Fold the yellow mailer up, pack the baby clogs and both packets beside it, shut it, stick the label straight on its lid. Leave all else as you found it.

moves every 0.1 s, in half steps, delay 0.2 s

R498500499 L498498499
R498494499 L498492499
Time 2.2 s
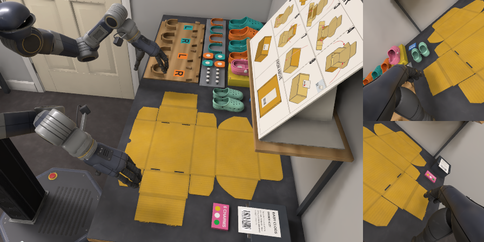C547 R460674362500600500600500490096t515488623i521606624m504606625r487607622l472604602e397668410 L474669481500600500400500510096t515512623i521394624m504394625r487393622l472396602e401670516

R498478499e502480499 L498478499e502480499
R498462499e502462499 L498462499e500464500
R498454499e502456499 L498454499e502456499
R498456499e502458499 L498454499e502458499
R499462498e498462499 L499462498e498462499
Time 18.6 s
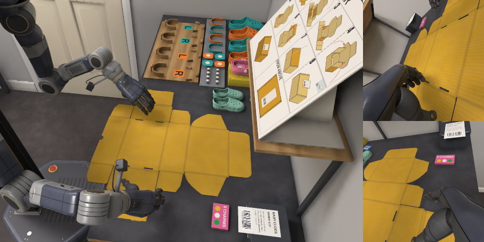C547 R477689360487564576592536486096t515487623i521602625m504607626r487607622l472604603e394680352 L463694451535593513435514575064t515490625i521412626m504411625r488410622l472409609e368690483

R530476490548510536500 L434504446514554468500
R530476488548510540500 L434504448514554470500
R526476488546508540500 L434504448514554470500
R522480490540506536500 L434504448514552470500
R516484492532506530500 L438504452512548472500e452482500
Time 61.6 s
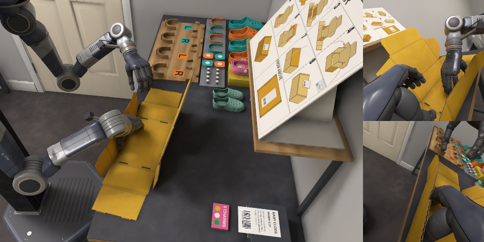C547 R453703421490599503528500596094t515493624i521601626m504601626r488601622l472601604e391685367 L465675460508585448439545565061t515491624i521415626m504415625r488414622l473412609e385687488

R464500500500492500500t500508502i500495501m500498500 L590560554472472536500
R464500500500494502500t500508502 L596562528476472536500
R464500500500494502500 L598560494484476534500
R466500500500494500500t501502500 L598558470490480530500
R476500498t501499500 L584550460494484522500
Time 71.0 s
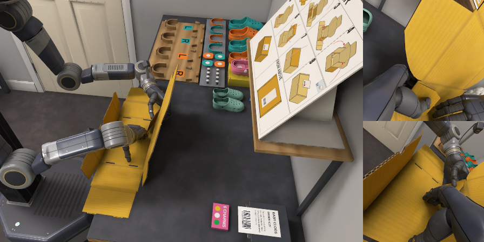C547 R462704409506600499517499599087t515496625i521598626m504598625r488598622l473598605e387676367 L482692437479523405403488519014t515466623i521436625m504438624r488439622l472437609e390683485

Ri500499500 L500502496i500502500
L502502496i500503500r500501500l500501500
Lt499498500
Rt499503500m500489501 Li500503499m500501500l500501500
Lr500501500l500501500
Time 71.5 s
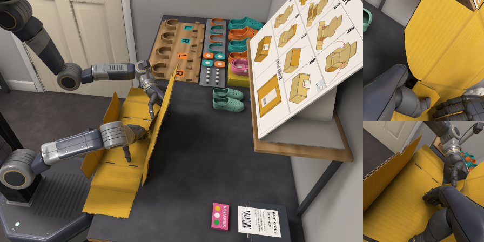C547 R461704409507600500517499599087t514496625i521597626m504598625r488598622l473598605e387676367 L482692437479523405403488519012t516465623i521437625m504438624r488440622l472438609e390683485

Lt500498499i500503499m500502500l500501500
Rt499503500 Lr500501500l500501500
Lt500498500
Rm500488501 Le503498488
hold
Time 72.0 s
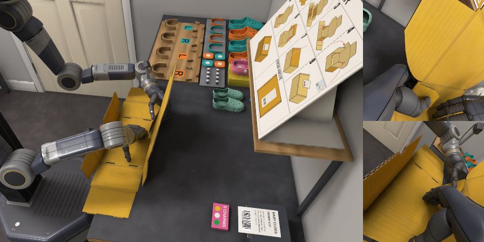C547 R461704409507600500517499599087t514496624i521597626m504598625r488598622l473598605e387676367 L482692437479523405403488519009t515464623i521439624m504440624r488442622l472440609e390683484

Lt500499500i500501500e502498486
Rt500504501i500501500 L498502498t500501500i500499500
L496502500502502498500t500502500i500498500m500498500r500498500l500498500
L496502502502504498500t500504500i500497500m500496500r500496500l500496500
L496502502502504498500t500504500i500496500m500496500r500495500l500495500
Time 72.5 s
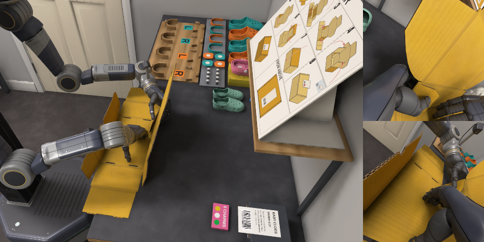C547 R461704409507600500517499599087t514496624i521597626m504598625r488598622l473598605e387676367 L482693437479523405403488519009t515464623i521438625m504440624r488442622l472440609e390683482

L496502502502502496500t500511500i500491500m500490500r500491500l500490500
L496502504504504496500t499522500i500481500m500482501r500480500l501483501
Ri500500499 L497502506t499528500i500481501r500481500l500482501
L499500510502506498500t500525499i500489501m500487501l501488500
L498500516502508498500t500509500i500497500m500493500r500492500l501494499
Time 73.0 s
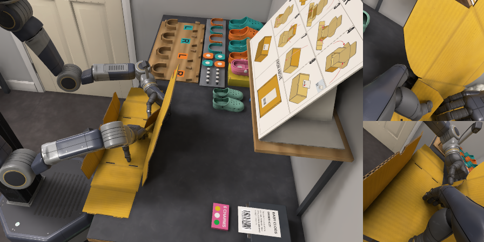C547 R461704409507600499517499599087t515496624i521598626m504598625r488598622l473598605e387676367 L480693438476526406403491522035t515477624i521426625m504428625r488430622l472428610e391682482

Rm500488502 L498498520504508500500t500497501l500495499
Ri500500501 L499500522504508500500t500493501
L501498528504506500500
L502496536508504501500
L496496549512498497500
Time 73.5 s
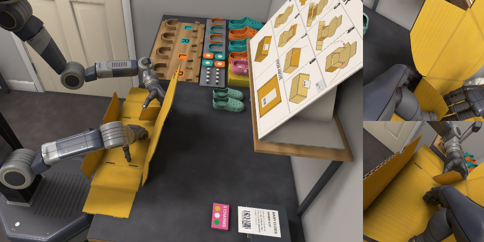C547 R462704409507600500517499599087t515496624i521598625m504598625r488598622l473598605e387676367 L480693443471529409404491528064t515494624i521415625m504415625r488414622l473413609e394681484

L485494564515492490500
L469494574520486482500
Rm500488501 L449492583525482471500
Rt500504501 L435492578534482468500
L427494565545484471500
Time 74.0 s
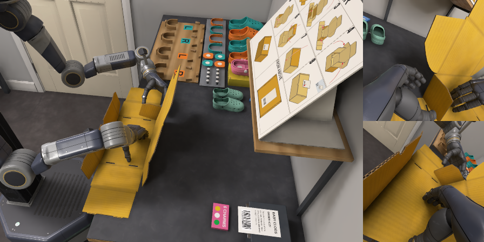C547 R462704409507600500517499599087t515496624i521598626m504598625r488598622l473598605e387676367 L477693458478541412403495522062t515492624i521415625m504415625r488414622l472412609e390683488

L426498551552488476500
Rt500505500 L422502541554492478500
L419508530552498476500
L416514520549508472500
L412518508545520469500
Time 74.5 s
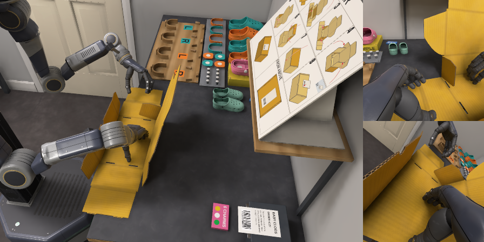C547 R462704409507600500517499599087t515496624i521598626m504597625r488598622l473598605e387676367 L458693477504577436402515511062t515492624i521415625m504415625r488414622l472412609e367689486

L409524501540528465500
Rm499488501 L409528497538530465500
L411526496536530467500
L427522497529526472500
Rt501504501 L451516498520518482500
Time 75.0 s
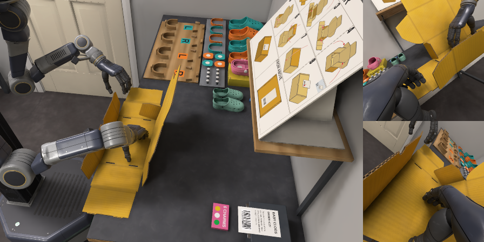C547 R462704409507600500517499599086t515496624i521598626m504597625r488598622l473598605e387676367 L435699481524592469414535537062t515492624i521415625m504415625r488414622l472412609e336686480

Rm500488501 L476510499513510490500
L492504499
Rt501504501 L500502498
hold
Rt501504501
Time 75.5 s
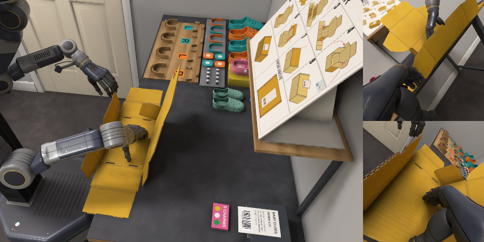C547 R461704409507600500517499599086t515496624i521598626m504597625r488598622l473598605e387676367 L424702481535592481426539555062t515492624i521415625m504415625r488414622l472412609e322680476

L501502492500498500500
Ri500499499 L504506481500494500500
L508510469498488500500
Rt502504501m500488501 L515512454498482500500
Ri500501500 L525512453498482500500
L536508464500484500500
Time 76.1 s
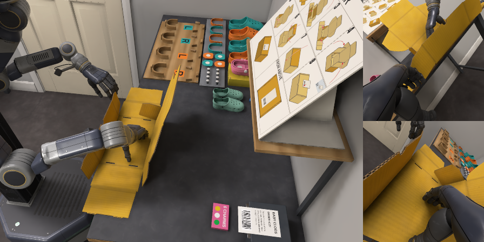C547 R461704409507600499517499599086t515497624i521596625m504597625r488598622l473598605e387676367 L425704478535592482424539551062t515492624i521415625m504415625r488414622l472412609e319678475

L546500476500490504500
Rt502503501 L553494486501496508500
L555490485503496512500
L550484478504494514500t500499500i500501500m500501500l500501500
Rt502503500 L543478469506494515500t500495500i500505500m500505500r500505500l500505500
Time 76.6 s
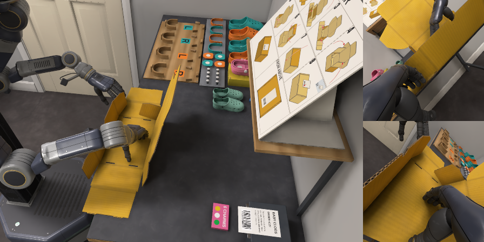C547 R462704409507600499517500599085t515497625i521597625m504597625r488598622l473598605e387676367 L435705469534593485417537542061t515492624i521415625m504416625r488414622l472412609e323681477

L532474464506492517500i500505500l500505500
Rt501502500m500489502 L524474461506490515500t500495500i500505500m500505500r500505500l500505500
L515478460506490513500t500496500i500505500m500505500r500505500l500505500
L509482461503490512500t500496500i500505500m500505500r500505500l500505500
Rm500490501 L506484463503490510500t500496500i500505500m500505500r500505500l500505500
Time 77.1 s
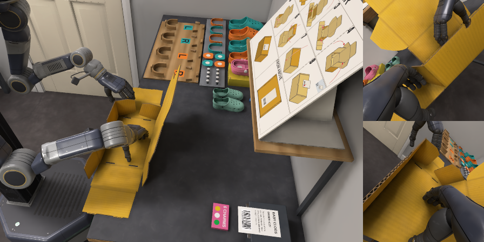C547 R462704409507600499517500599086t515496624i521597625m504597625r488598622l473598605e387676367 L445699462521597492410522537051t515487624i521422625m504421625r488419622l472418609e342688484

L502488468503492508500t500496500i500505500m500505500r500505500l500505500
L500492470503492506500t500496500i500505500m500505500r500506500l500505500
L499494472501494506500t500496500i501505500m500505500r500506500l500505500
L497494474501494506500t500495500i501504500m500505500r500506500l500505500
L497494476503494506500t500495500i500504500m500505500r500506500l500505500
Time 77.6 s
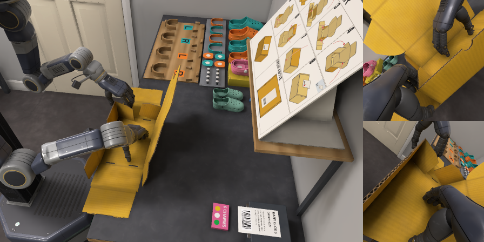C547 R462704409507600499517499599086t515496624i521597625m504597625r488598622l473598605e387676367 L446696453513599497405514530036t515482624i520431625m504429625r488427622l472426609e354690487

L495496476503494506500t500500499i500505500m500505500r500506500l500505500
L495498476500494504500t500501500m500505500r500506500l500505500
Rm499491501 L495498478500494504500i500499500m500505500r500506500l500505500
Rm499491501 L494500481500496504500m500505500r500506500l500505500
Rm499491502 L494500483500496504500m500505500r500506500l500505500
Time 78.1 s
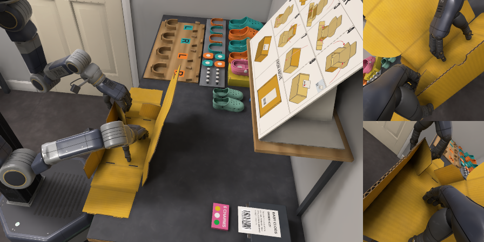C547 R462704409507600499517499599086t515496624i521597625m504597625r488598622l473598605e387676367 L445695447508600498403509524027t515479624i521438625m504437625r488436622l472434609e361690488

Rt501502500 L492500485500496504500m500505500r500506499l500505500
L493500489m500505500r500506499l501505500
L493500491500498500500m500505500r500505500l501505500
L493500491500498500500t500496500m500503500r500501500
L493500491500498500500t501491499i500503499m500500499r500498500l500500499
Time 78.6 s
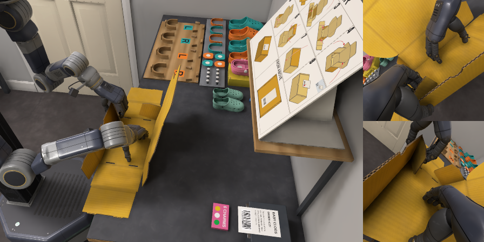C547 R462704409507600500517499599086t515497624i521597625m504597625r488598622l473598605e387676367 L443695443505600499402505520025t515480625i521435625m504445625r488446621l472442609e365690488

Rm499491502 L493500491500498500500t501489498i500504499m500500499l500499500
L493498493500498500500
L497498494500498500500t501493498i500504499m500503498
L500498496t501494499m500504498
Lt501493499i500503499m500504498
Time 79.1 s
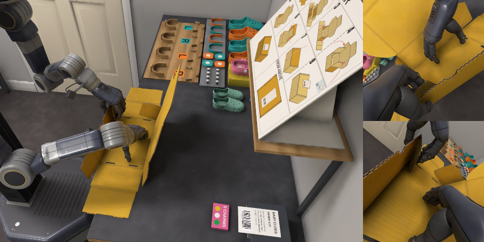C547 R462704409507600500517499599086t515497624i521597625m504597626r488598622l473598605e387676367 L441694441505600499402505518016t515473624i521438625m504446625r488446622l473444609e364690488

Rt501501501m500492501 L500500498t501492498i500503499m500504498
Lt502491498i500503499m500504498
Lt501498500i500500501m500502499
Li500500501m500504499r500503500l500503500
Rm499492501
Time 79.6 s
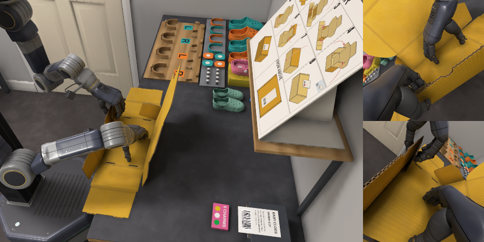C547 R462704409507600500517499599086t515497625i521597625m504597625r488598622l473598605e387676367 L441695441505600499402505518008t514468623i521443623m504448624r488446622l473444609e364690488

Lm500502500r500501500l500501500
L502500502500498502500t500499499i500500499m500499499r500498500l500498500
Rt501500500 L504500504500496502500t500500499i500498499m500497499r500496500l500496500
Rm499493502 L507500505502494504500t500502500i500497500m500496500r500495500l500495500
L509498505502494504500t500503500i500496500m500496500r500494500l500494500
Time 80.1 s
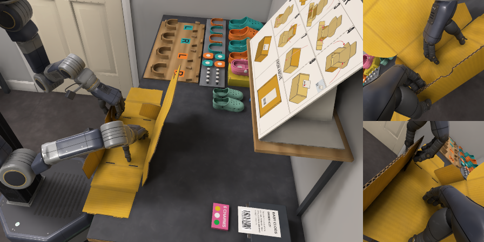C547 R462704409507600499517500599086t515497625i521597625m504597625r488598622l473598605e387676367 L441694441505600499402505517009t515469623i521443624m504448625r488447622l473446609e365690488

Rt501500499 L509498507502494504500t500504501i500494501m500490501r500491500l501493500
Rm500493501 L509500507501494506500t499504501i500492501m500489501r500491500l500492500
L509500507501494506500t499501501m500493501r500494500l500493500
Rt501499500 L509500507502494504500t500508500i500488501m500490500r500490500l500488500
R497522494 L507498509500496502500t500508499i501488500l500491500
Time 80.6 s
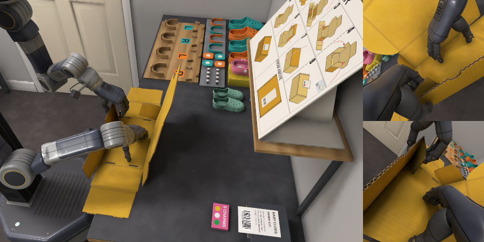C547 R462704409507600500517499599086t515497624i521597625m504597625r488598622l473598605e387676367 L443694443501600500401501512025t515476624i521434625m504437625r488436621l473436609e369689488

L507498511500496502500t500508499i501490500
Rm499493502 L508498513500496500500t500501500i500498500m500497500r500497500l500498500
L508498513500496500500t500497500i500503500l500498500
L506498513500494500500
L506496513498490500500t500498500i500503500
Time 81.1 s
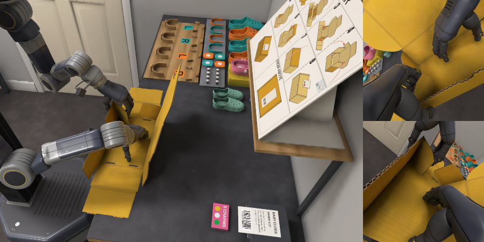C547 R462704409507600499517500599086t515496624i521597625m504597625r488598622l473598605e387676367 L445694446499600501400499507047t515485624i521420625m503427625r488426622l473424609e372689488

L506494515498486500500t500495500i500501500m501501500r500504500l500504500
L502492518500492496500t500497500i500499500m501499500r500502500l500502500
L498492518499506490500t500504500i500494500m500492500r500494501l500496501
L493494523498524486500t500512500i500489500m500486500r500486501l500488500
Rt500500501m499494502 L487494528498538482500t500509500i500494500m500490500r500491500l500486499
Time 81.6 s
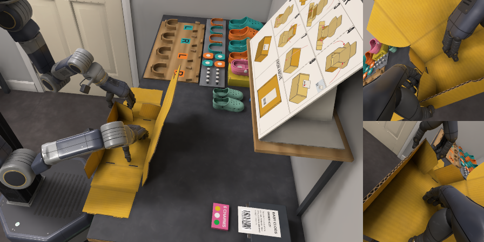C547 R462704409507600500517499599086t515496624i521597625m504597625r488598622l473598605e387676367 L446693450500600500400500499042t515482624i521423625m504426625r488428622l473426609e371689488

L483500540495546476500t500506500i500496500r500493499l500492499
L480506555491550475500t500510500i500491500m500491500r500489499l500493498
L480514565489552475500t500515500i500482500m500483500r500485499l500488495
L482518571489552473500t500518499m500482500r500483500l500486494
L480526573487544471500m500488500l500490495
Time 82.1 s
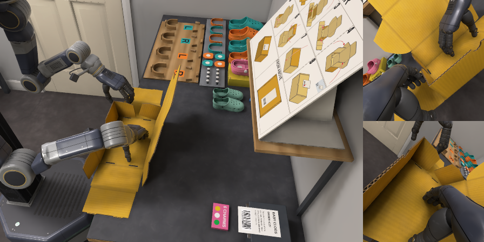C547 R462704409507600499517500599085t515497625i521597625m504597625r488598622l473598605e387676367 L443692460516598492407518533066t515494624i521412625m504412625r488412622l472410609e349689486

Rt500498499 L476532571482534470500i500496499r500494500
L470542566478522468500r500496500
L467550564476510467500t500501500
L471554558476498467500
Rm499495502 L475554547478490470500e499496472
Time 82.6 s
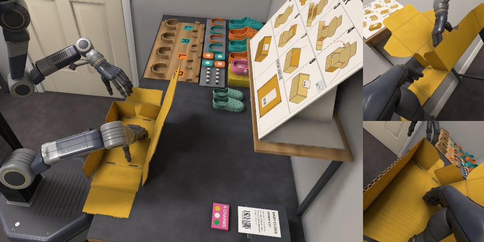C547 R462704409507600499517499599086t515497625i521597625m504597625r488598622l473598605e387676367 L438700479536588469432547557096t515512623i521396625m504394625r488395622l472396603e340687476

L481554530481482472500
L490554515485472474500
L497554506487466477500
L498552500490466481500
L500542498492470485500
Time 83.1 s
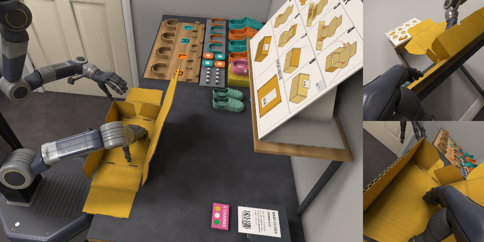C547 R462704409507600500517499599086t515496624i521597625m504597625r488598622l473598605e387676367 L432714490563567460444575536096t515512623i521395625m504394625r488393622l472396603e338685468

L500530498495480489500
L502516500497488492500
Rt501498499m499495501 L502506500
L500502498
Rm499496501
